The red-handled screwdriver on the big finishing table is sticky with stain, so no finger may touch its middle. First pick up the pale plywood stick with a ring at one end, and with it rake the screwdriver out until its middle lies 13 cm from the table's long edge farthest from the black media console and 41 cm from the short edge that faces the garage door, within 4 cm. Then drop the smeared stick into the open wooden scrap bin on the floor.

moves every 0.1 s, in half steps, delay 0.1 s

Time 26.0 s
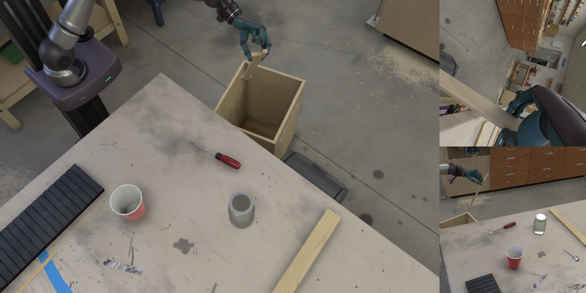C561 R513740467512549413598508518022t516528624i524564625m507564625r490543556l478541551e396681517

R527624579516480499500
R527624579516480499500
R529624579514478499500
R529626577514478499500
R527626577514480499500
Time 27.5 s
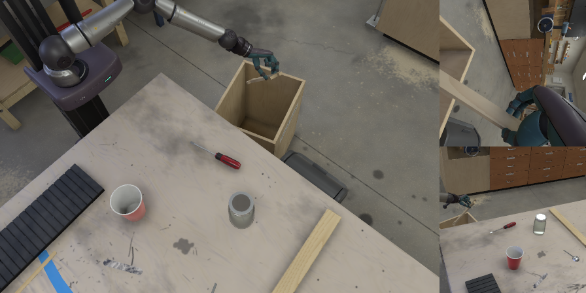C561 R530816508538568437586500552022t516528624i524564625m507564625r490543556l478541551e413729529

R498644504
R496632500
R496610500
R496582500
R496552500
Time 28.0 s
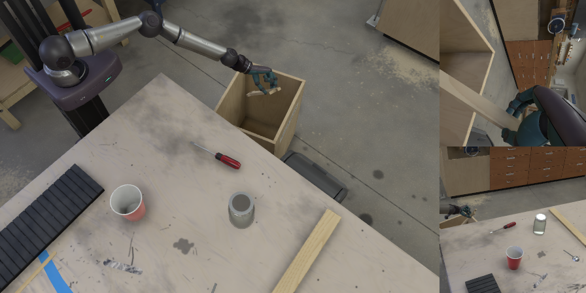C561 R530841508538568438585500552022t516528624i524564625m507564625r490543556l478541551e414754525

R496526500
hold
hold
R498498500
R498498500
hold
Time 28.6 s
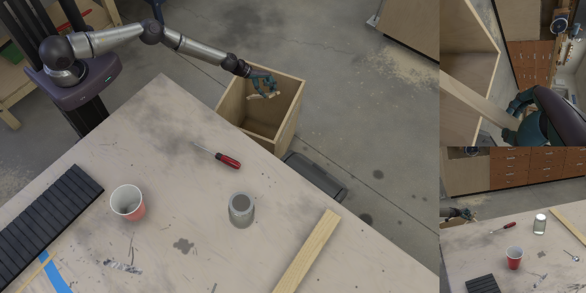C561 R530847509539568438585500553022t516528624i524564625m507564625r490543556l478541551e414760522

Rt503528490i498487496m499487495
Rt501514496i499494498m499494498
Rt500499500i500501500m500501500
Rt500498500i500502500m500502500
Rt500496500i500504500m500504500
Rt500489500i500511500m500511500r500498502l500499502
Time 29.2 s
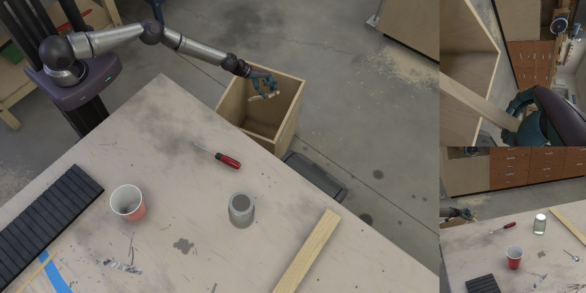C561 R530847509539568438585500553026t516525624i524566625m507566625r490543556l478541551e414761522

Rt499478499i500521500m500524499r500499504l501497503
Rt499482500m500519500r500498507l501498505
Rt499490500m500510500
Rt499498500r500500504l500500502
Rt500501500r500500502l500500502
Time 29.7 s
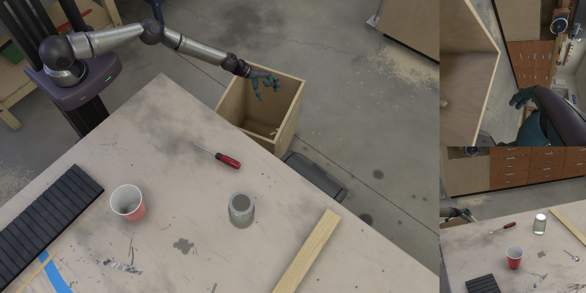C561 R530847509539568438585500553068t515505624i524587625m507589625r490541562l479539556e414760522

Rr500500502
R498496500l500500502
Rr500499502
R498494500l500500501
hold
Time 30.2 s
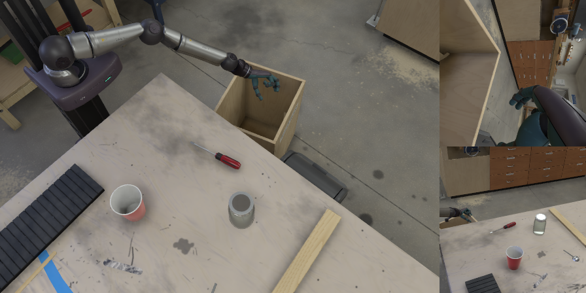C561 R530847509539568438585500553067t515506624i524588625m507588625r490541565l478539559e414760522

R498494498
R496486500
R496472498
R498444500502500502500
R498416500
